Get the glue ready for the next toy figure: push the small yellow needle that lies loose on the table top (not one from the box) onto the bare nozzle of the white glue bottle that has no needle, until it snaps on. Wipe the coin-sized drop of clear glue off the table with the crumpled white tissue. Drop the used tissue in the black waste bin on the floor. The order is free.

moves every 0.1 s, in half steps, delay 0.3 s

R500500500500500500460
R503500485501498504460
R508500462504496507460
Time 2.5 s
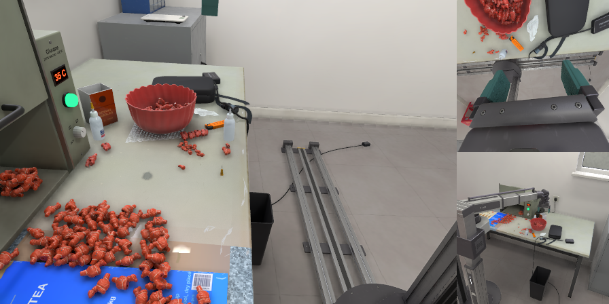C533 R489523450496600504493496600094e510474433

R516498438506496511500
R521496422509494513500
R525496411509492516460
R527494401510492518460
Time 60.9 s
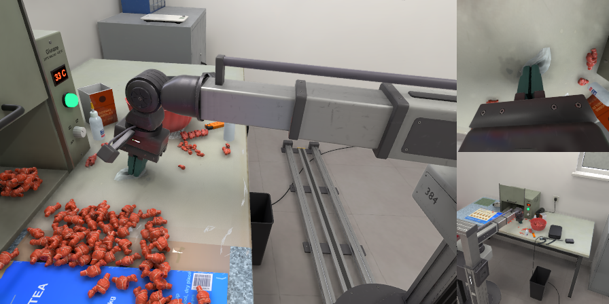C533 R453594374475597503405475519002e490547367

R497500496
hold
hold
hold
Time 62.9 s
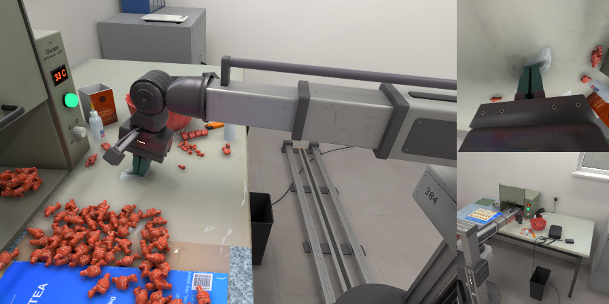C533 R456594374475597506405474517002e492547366

R506500517
R507500523
R507500525
R506500521
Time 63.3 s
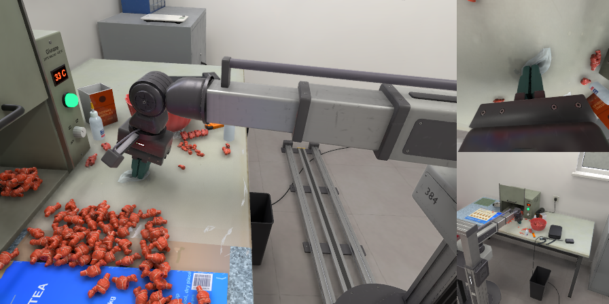C533 R456594373475597506405474517002e493547365

R503500505
R500500492
R498500482
R498500478
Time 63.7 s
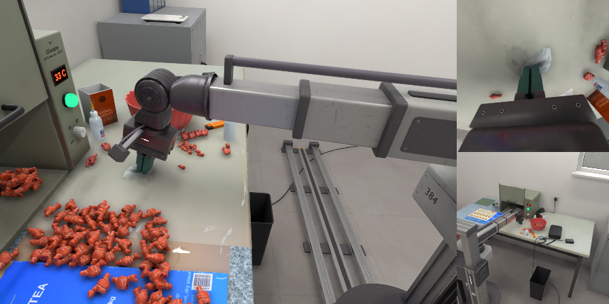C533 R457594376475597506405474517002e494547368

R498500478
R498500480
R499500494
R502500510
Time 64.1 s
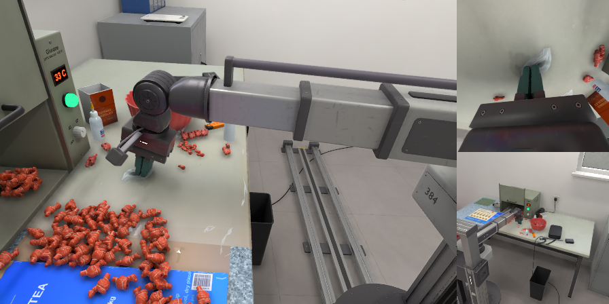C533 R457594373475597506405474517002e494547366

R506500519
R507500523
R507500523
R506500519
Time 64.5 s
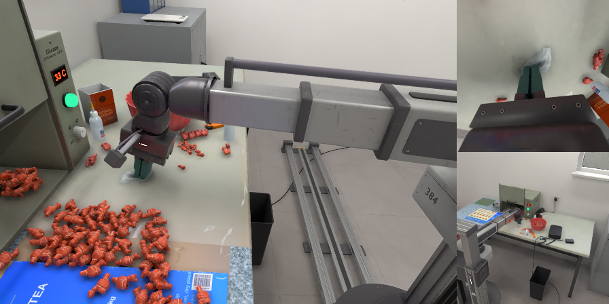C533 R457594372475597506405474517002e494547365

R504500507
R500500492
R499500484
R498500478
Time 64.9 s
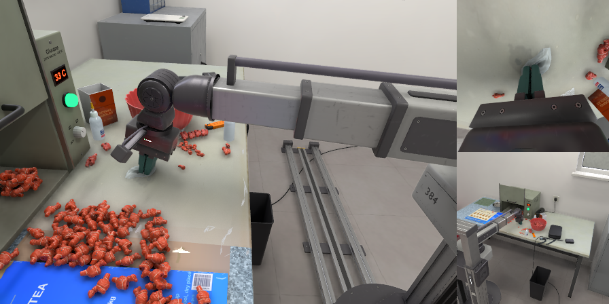C533 R459594376475597506405474517002e495547368

R497500476
R498500480
R499500496
R502500510
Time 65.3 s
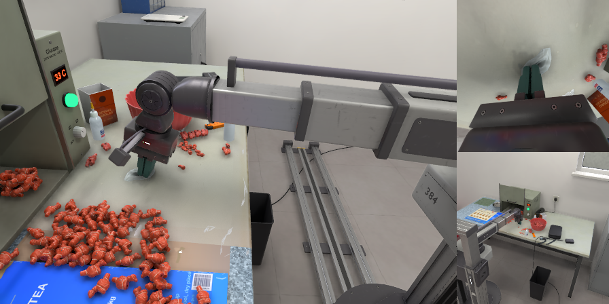C533 R458594373475597506405474517002e495547366

R506500517
R507500523
R507500525
R506500521
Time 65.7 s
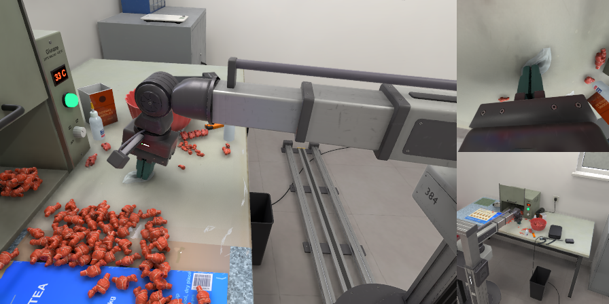C533 R459594372475597506405474517002e495547364

R503500505
R500500492
R498500482
R498500480
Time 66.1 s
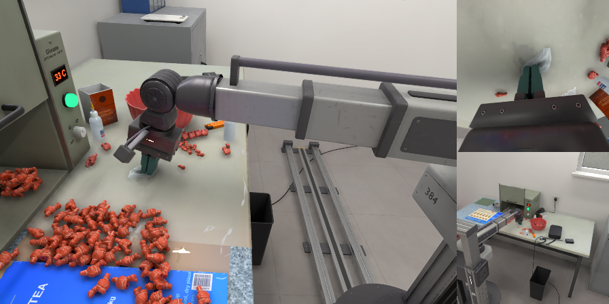C533 R460594376475597506405474517002e496547368

R497500486
hold
hold
hold
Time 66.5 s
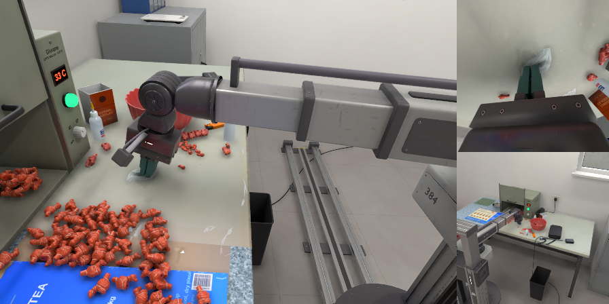C533 R460594373475597506405474517002e496547366

R498500490
R497500484
R501500494
R504500509
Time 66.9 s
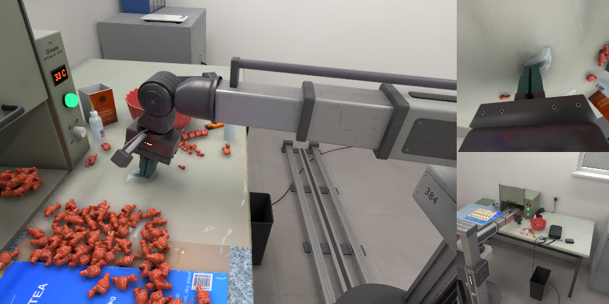C533 R460594373475597506405474517002e496547365

R506500517
R507500523
R507500523
R506500521
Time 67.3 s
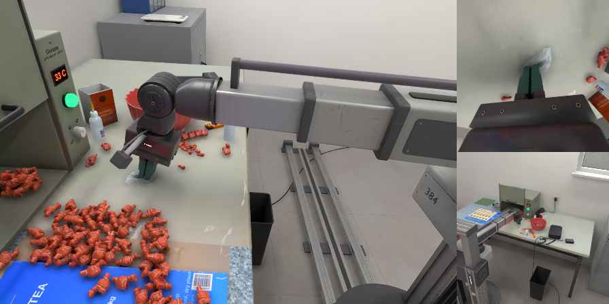C533 R460594372475597506405474517002e496547364

R504500507
R500500492
R498500482
R498500478
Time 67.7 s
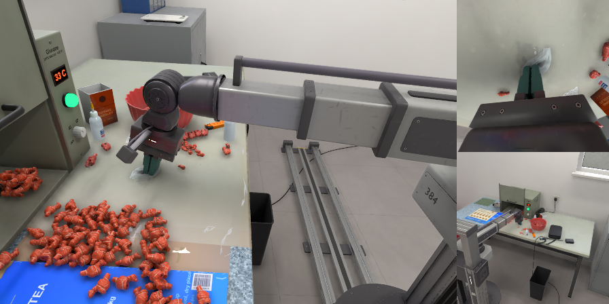C533 R461594376475597506405474517002e498547368

R498500478
R496500480
R490500492
R484500503
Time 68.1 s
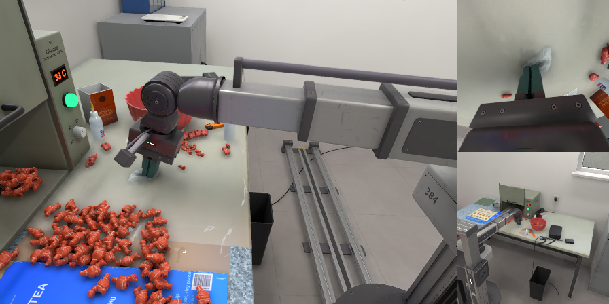C533 R461594373475597506405474517002e497547365

R479500515
R475500519
R472500522
R472500522
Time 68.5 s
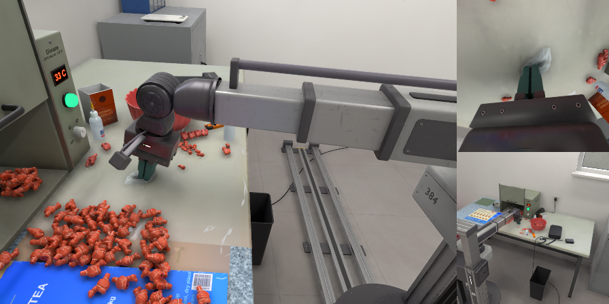C533 R459594371476597506405475517002e496547364

R476500521
R481500516
R488500511
hold
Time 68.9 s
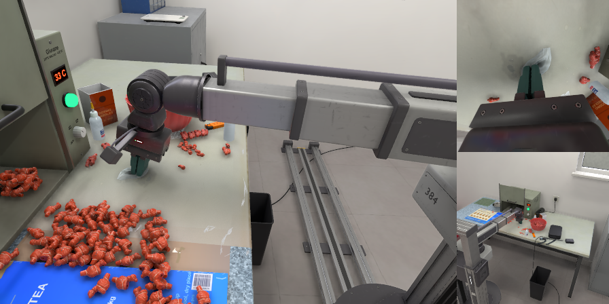C533 R454594375476597506405475517002e491547367

hold
R496500503
hold
R496500503495498503500
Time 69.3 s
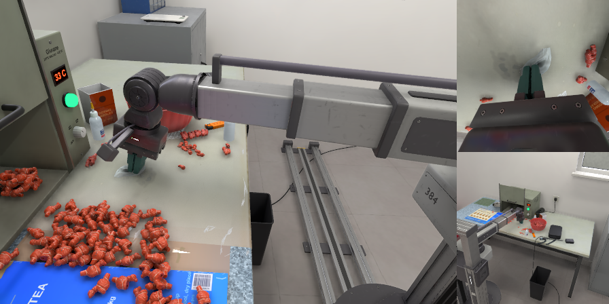C533 R452594377475597506405475517002e489547369

R498498502481498508500
R502496502471496508500
R508496500468496503500
R512496498469496496500
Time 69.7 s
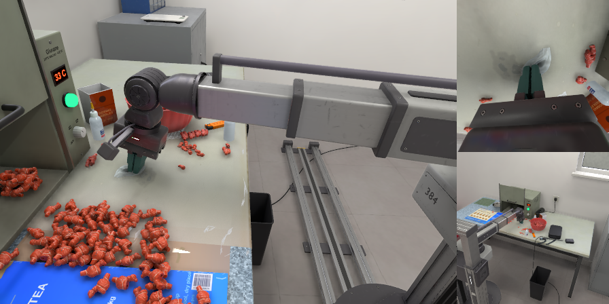C533 R452594377474597502405474517002e489547369

R516496497469496490500
R518496496472494483500
R520496496477494478500
R521498494485494475500
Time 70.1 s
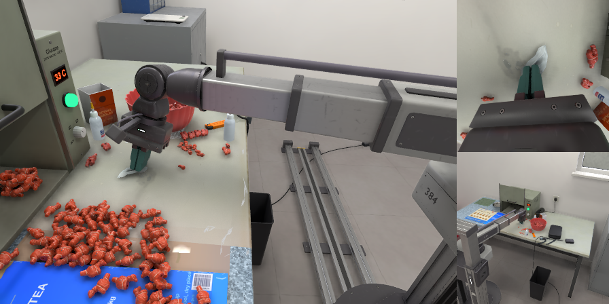C533 R454594376474595481404478520002e491547378

R522500496490494471500
R522500496496494468500
R522500496502496469500
R520502496508496470500
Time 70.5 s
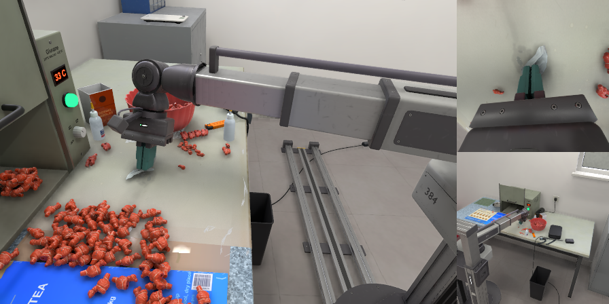C533 R458593375491594466402497518002e487547384

R520504496515494472500
R515504495520494478500
R514504497525496483500
R510504498528496486500
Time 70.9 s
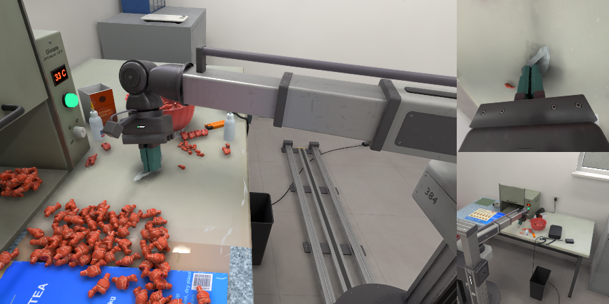C533 R463593374513594469403518515002e481547383

R506504499531496492500
R502504491524496497500
R498502480512498500500
R494500473
